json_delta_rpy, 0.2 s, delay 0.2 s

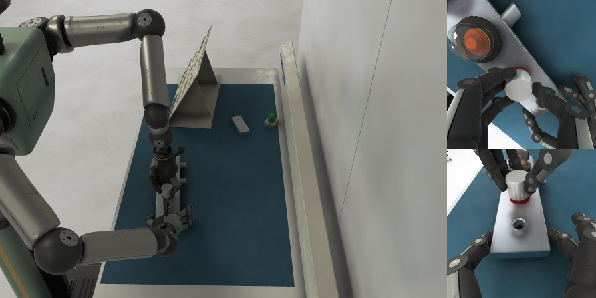R 466 -58 933, -10 86 -50, 99 12 1, 73, tips 0 -48 145, 23 77 145, 0 42 146, -23 77 145. L 458 25 974, -1 1 -100, 77 -63 -1, 34, tips 0 23 144, 23 -16 144, 0 -29 147, -23 -15 144. Base. Camera 687 -1052 2095, -3 75 -66, 100 2 -1

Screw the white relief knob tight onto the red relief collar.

{"right": {"grip": 0.46}, "left": {"position": {"x": -1.1, "y": -0.7, "z": -0.1}, "rotation": {"roll": -0.5, "pitch": 0.1, "yaw": -24.0}, "grip": 0.15}}
